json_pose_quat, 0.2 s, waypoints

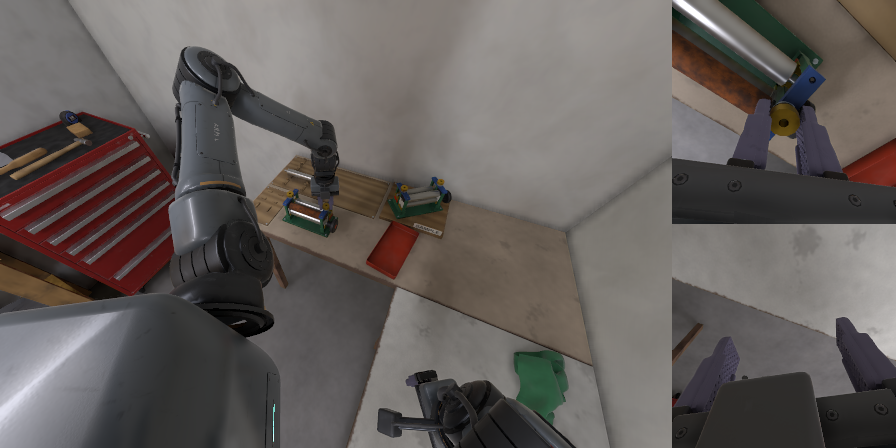R 320 24 243, 0 0 -100, 0 -100 0, 94. L 217 652 124, 0 0 -100, 99 -10 0, 27. Base. Head 82 52. Camera 171 74 753, 9 61 -79, 99 -14 0
{"right": {"position": [0.320, 0.024, 0.243], "rotation": [0.000, 1.000, 0.000, 0.000], "gripper": 0.094}, "left": {"position": [0.217, 0.652, 0.124], "rotation": [0.000, -0.742, -0.670, -0.001], "gripper": 0.027}, "base": [0.000, 0.000, 0.000], "head": [1.426, 0.912]}

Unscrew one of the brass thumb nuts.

{"right": {"position": [0.319, 0.024, 0.243]}, "left": {"position": [0.217, 0.651, 0.124], "rotation": [-0.002, -0.569, -0.822, 0.002], "gripper": 0.000}, "head": [1.424, 0.912]}
